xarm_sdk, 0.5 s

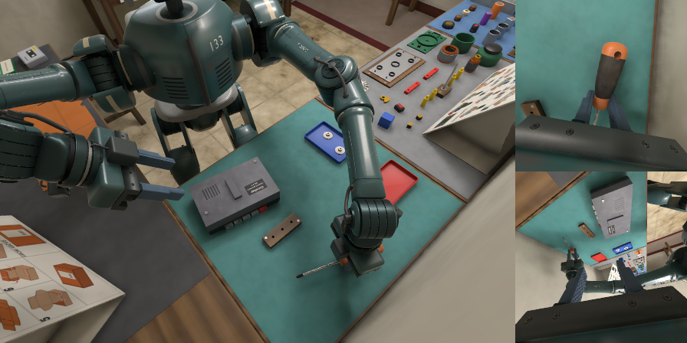R 456 -129 287, -1 67 -74, -100 0 2, 55. L 638 148 36, 0 0 -100, 100 -8 0, 26. Base. Camera 756 -77 676, -53 18 -83, 39 92 -5
right.set_servo_cartesian([456.0, -129.1, 287.1, 178.7, 42.0, -91.0])
right.set_gripper_position(422)
left.set_servo_cartesian([637.6, 147.8, 36.2, -179.9, -0.1, 85.6])
left.set_gripper_position(205)
base.move(0.0, 0.0, 0.0)

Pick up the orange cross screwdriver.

right.set_servo_cartesian([455.8, -129.1, 287.2, 178.7, 42.0, -90.9])
left.set_servo_cartesian([598.6, 137.1, 101.2, -180.0, -0.1, 85.1])
left.set_gripper_position(0)
base.move(-0.2, 0.0, 0.0)
